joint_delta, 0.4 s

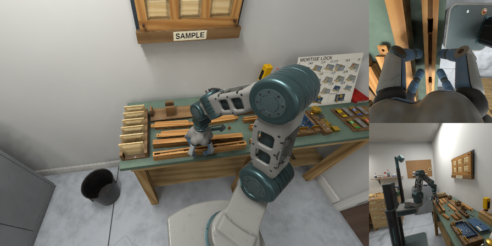R joints 44 -73 8 133 0 40 -106, 424 23 -7, 0 0 -100, -71 71 0, 56, tips 0 -38 158, 37 0 158, 0 37 158, -37 0 158. Torso joints 556. Base. Head -9 49. Camera 17 152 656, 65 -10 -75, -15 -99 0

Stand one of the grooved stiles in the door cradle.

R499500512506501480500498t500502500i498500500m500498500r502500500 B500500500
